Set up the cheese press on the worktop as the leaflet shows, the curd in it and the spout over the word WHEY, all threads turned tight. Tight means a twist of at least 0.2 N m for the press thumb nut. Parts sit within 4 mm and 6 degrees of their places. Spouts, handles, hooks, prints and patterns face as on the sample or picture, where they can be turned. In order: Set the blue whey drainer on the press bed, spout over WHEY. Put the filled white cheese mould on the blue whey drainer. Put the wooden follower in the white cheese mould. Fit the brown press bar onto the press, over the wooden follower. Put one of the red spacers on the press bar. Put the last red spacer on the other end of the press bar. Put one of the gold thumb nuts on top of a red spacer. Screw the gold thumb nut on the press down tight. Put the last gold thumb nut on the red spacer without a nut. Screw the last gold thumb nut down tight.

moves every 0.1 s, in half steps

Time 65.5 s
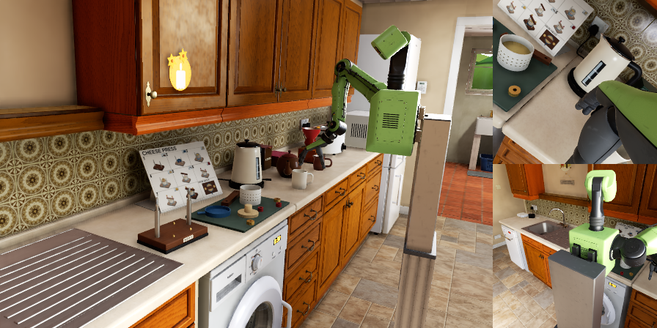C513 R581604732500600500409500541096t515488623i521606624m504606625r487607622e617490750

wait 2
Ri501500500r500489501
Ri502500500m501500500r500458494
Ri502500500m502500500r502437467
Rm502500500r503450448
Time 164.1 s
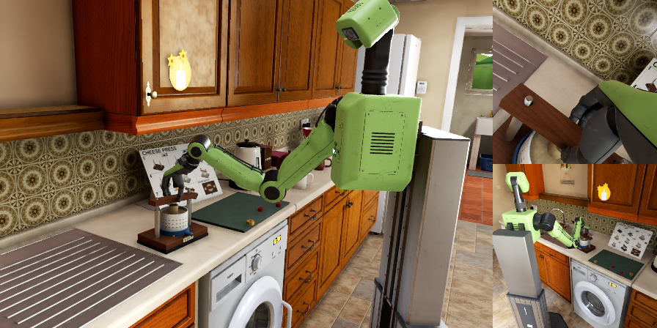C513 R437609593500600499417501556030t515524624i524568625m506568625r490543556e525591581

R502524501
R500512500499500502500
hold
R501500498
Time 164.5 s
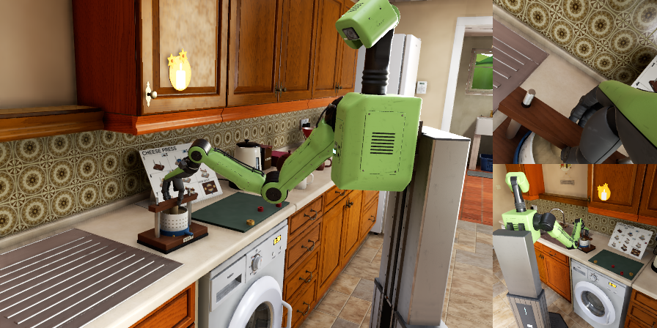C513 R437612593499600499417500556030t515523624i524568625m506568625r490543556e526592580

hold
Rt502521494i499489497m499489496
Rt500507499i500496499m500496499
Rt500499500i500501500m500501500
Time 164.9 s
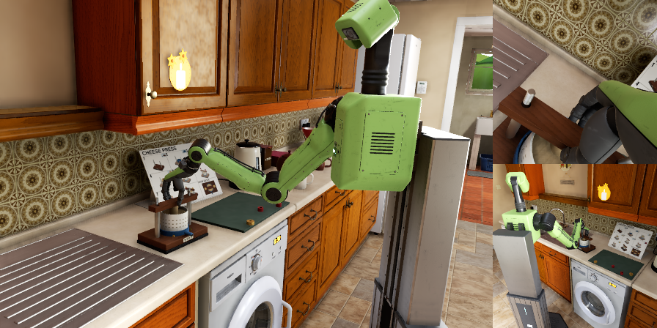C513 R437612593499600499417500556031t515523624i524568625m506568625r490543556e526592581

Rt500498500i500502500m500502500
Rt500498500i500503500m500504500
Rt500497500i500504500m500504500
Rt500495500i500506500m500506500r500498504
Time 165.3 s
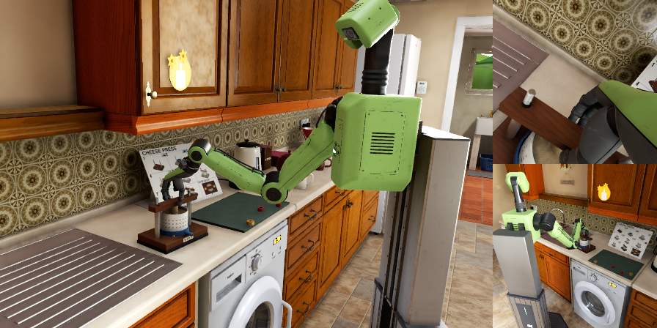C513 R437612593499600499417500556037t515520625i524572625m506572625r490543556e526592580

Rt500497500r500497506
Rr500497507
Rr500499506
R500498500
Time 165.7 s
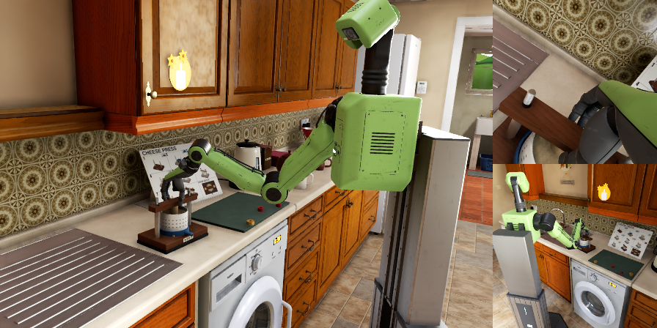C513 R437612593499600499417500556045t515517625i524577625m506577625r490540564e526592580

R500488500
R500476500t500501500r500500501
R500456500500502500500t500507499i499497499m500497499
R500442500t500503500i500498500m500498500
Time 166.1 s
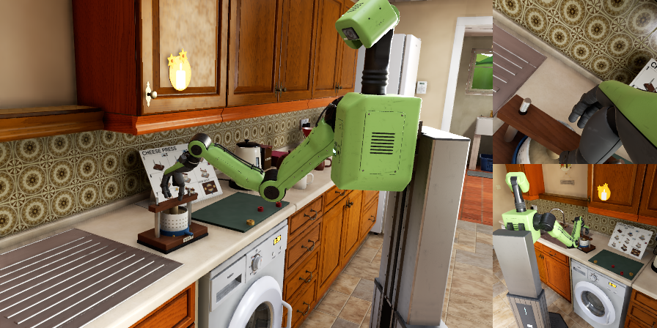C513 R437605593499600499417500556040t515520624i524575625m506575625r490540566e525590581

R500436500500502500500t500507499i499496500m500496499r500501499
R500444500t500499500i500500501m500500501r500501500
R500466500t500498500r500500501
Ri500501500
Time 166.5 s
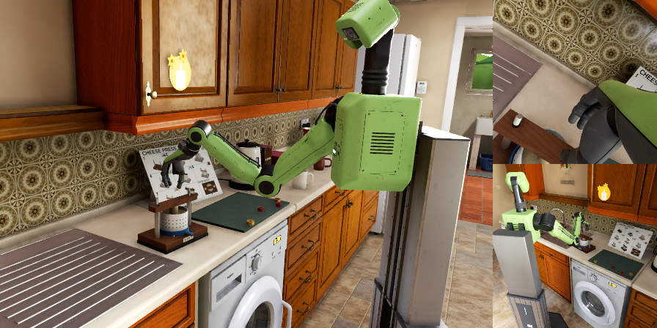C513 R437596593499600499418500557039t515521624i524574626m506574626r490540566e521586581

hold
R500500500
B500500499
B500500491
R500500500500500500500 B500500476
R501500503 B500500458
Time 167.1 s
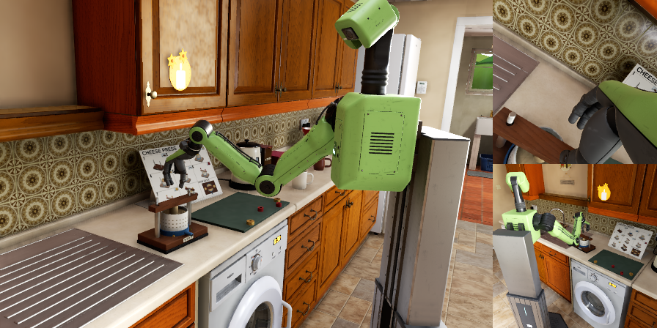C513 R439596597500600499419500559040t515520624i523574625m506575626r490540566e522586583

B500500444
R503500503 B500500434
R504498501 B500500430
R502498501500502500500 B500500430
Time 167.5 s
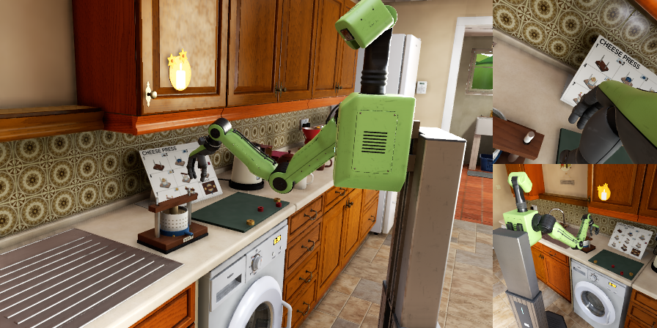C513 R455596621499600499430500571040t515520624i523574625m506575626r490540566e537586595

B500500436
R499500497500500500500 B500500445
B500500459
B500500476
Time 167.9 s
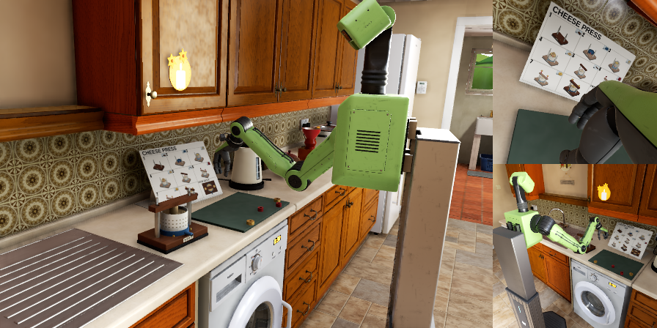C513 R478596645499600499445500583040t515520624i523574625m506575626r490540566e551586603

R497500497
hold
hold
hold
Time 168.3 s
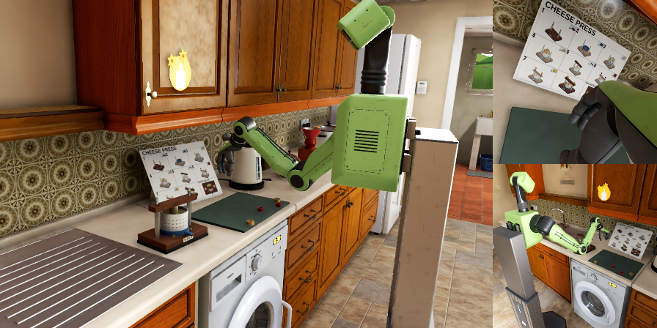C513 R480596646499600499446500584040t515520624i523574625m506575626r490540566e552586604

hold
R520520516500508500500
R540540530500518500500
R557558542501526498500
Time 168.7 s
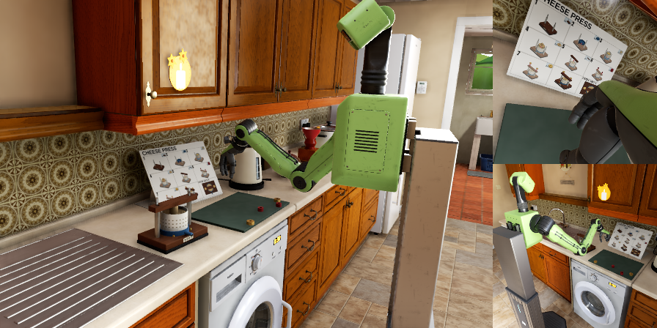C513 R484600649499600499451500587040t515520624i523574625m506575626r490540566e556588605

R566564548501530498500
R569570551501532498500
R569568549501532498500
R571568550501532498500
